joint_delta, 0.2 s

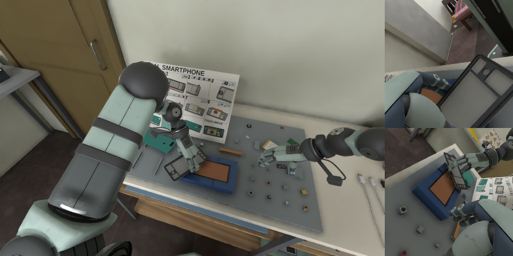R joints 118 38 49 96 27 -36 -108, 492 -124 130, 0 0 -100, -2 100 0, 81, tips 13 -10 103, 18 89 104, 3 90 105, -11 90 102. L joints 117 -2 -24 88 -69 -39 -93, 439 176 70, 0 0 -100, 52 85 0, 71, tips 13 2 105, 20 -81 105, 5 -81 106, -9 -36 47. Torso joints 760. Base. Head 22 48. Camera 129 29 642, 62 25 -74, 37 -93 0

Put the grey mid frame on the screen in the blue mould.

R486491492488491491475500 L479482556425507398454485t500486501i500509501m500506500r500500500 B500500500
